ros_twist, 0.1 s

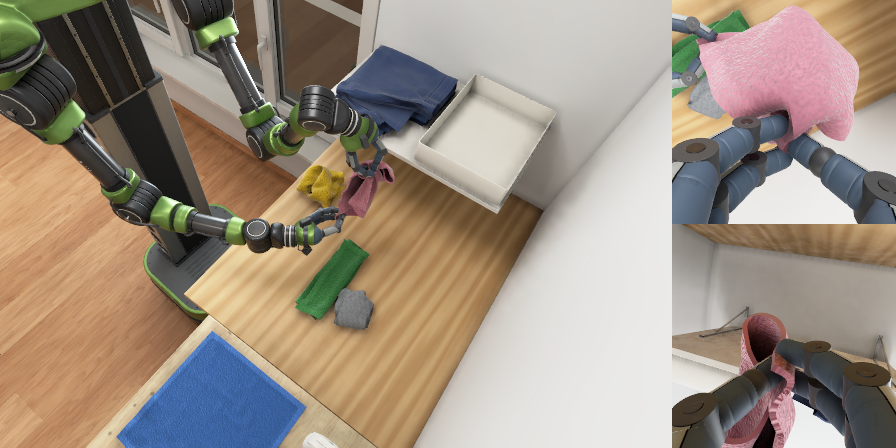R 596 167 215, 22 96 -17, -94 17 -28, 0, tips 0 -6 145, 12 3 147, -12 6 147. L 635 219 411, 32 11 -94, 44 86 25, 0, tips 0 11 144, 12 -6 146, -12 -1 146. Base. Camera 961 -372 1241, -30 43 -85, 77 64 5

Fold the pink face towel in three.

right_twist: {linear: {x: 0.009, y: -0.072, z: 0.013}, angular: {x: -0.22, y: -0.09, z: 0.14}}
right_gripper: {position: 0.000}
right_thumb: {thumb_x: 0.000, thumb_y: 0.000, thumb_z: 0.000}
right_index: {index_x: 0.000, index_y: 0.000, index_z: 0.000}
right_middle: {middle_x: 0.000, middle_y: 0.000, middle_z: 0.000}
left_twist: {linear: {x: -0.019, y: -0.007, z: -0.024}, angular: {x: -0.21, y: -0.59, z: 0.40}}
left_gripper: {position: 0.000}
left_thumb: {thumb_x: 0.000, thumb_y: 0.000, thumb_z: 0.000}
left_index: {index_x: 0.000, index_y: 0.000, index_z: 0.000}
left_middle: {middle_x: 0.000, middle_y: 0.000, middle_z: 0.000}
cmd_vel: {linear: {x: 0.000, y: 0.000}, angular: {z: 0.00}}
